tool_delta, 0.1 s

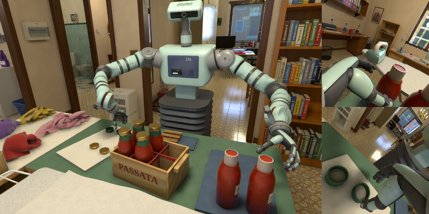R -239 470 982, 0 100 0, 48 0 88, 54, tips 12 6 104, 18 73 106, 4 73 106. L 330 367 501, -79 41 -45, -50 0 87, 76, tips 13 5 104, 18 -84 105, 3 -84 105. Base. Camera 534, -1 36 93, 100 3 0

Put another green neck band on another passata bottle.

R500500500500500500499t500500500i500501500m500501500 L483487504503499498500i500500500m500500500 B500500500
